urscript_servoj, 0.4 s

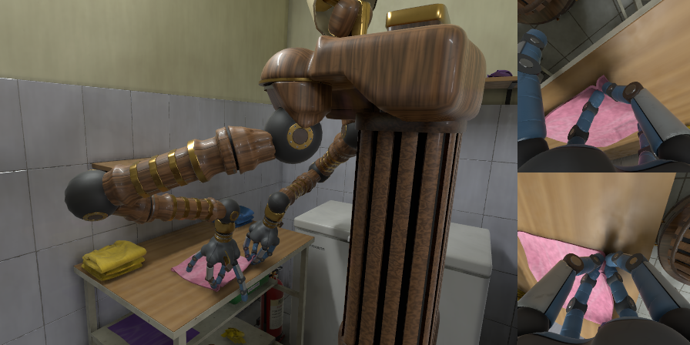R joints 52 65 -130 138 21 -88 -37, 441 -122 25, 39 0 -92, -65 71 -27, 3, tips 0 -12 180, 14 2 180, 1 10 183, -13 -4 180. L joints 44 75 -127 134 40 -77 23, 438 105 24, 21 -4 -98, -16 98 -7, 1, tips 0 10 179, 116 0 177, 1 -11 179, -116 0 176. Torso joints 384. Base. Camera -239 828 592, 56 -81 -17, -82 -58 3
servoj([0.9055, 1.1393, -2.2693, 2.4059, 0.3714, -1.5418, -0.6417]) # right
rq_move(252) # right
set_thumb([0.000, -0.012, 0.180]) # right
set_index([0.014, 0.002, 0.180]) # right
set_middle([0.001, 0.010, 0.183]) # right
set_ring([-0.013, -0.004, 0.180]) # right
servoj([0.7628, 1.3111, -2.2093, 2.3410, 0.7000, -1.3395, 0.3950]) # left
rq_move(254) # left
set_thumb([0.000, 0.010, 0.179]) # left
set_index([0.116, 0.000, 0.177]) # left
set_middle([0.001, -0.011, 0.179]) # left
set_ring([-0.116, 0.000, 0.176]) # left
set_torso([0.384])
set_base([0.000, 0.000, 0.0000])

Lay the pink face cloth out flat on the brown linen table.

servoj([0.9089, 1.1375, -2.2851, 2.4159, 0.3514, -1.5490, -0.6319]) # right
rq_move(205) # right
set_thumb([0.000, -0.029, 0.178]) # right
set_index([0.029, -0.001, 0.178]) # right
set_middle([0.000, 0.032, 0.178]) # right
set_ring([-0.030, 0.000, 0.178]) # right
servoj([0.7663, 1.3117, -2.2127, 2.3408, 0.6979, -1.3368, 0.3933]) # left
rq_move(208) # left
set_thumb([0.000, 0.029, 0.179]) # left
set_index([0.144, 0.000, 0.160]) # left
set_middle([0.000, -0.029, 0.179]) # left
set_ring([-0.145, 0.000, 0.158]) # left
set_base([0.000, 0.000, 0.0003])
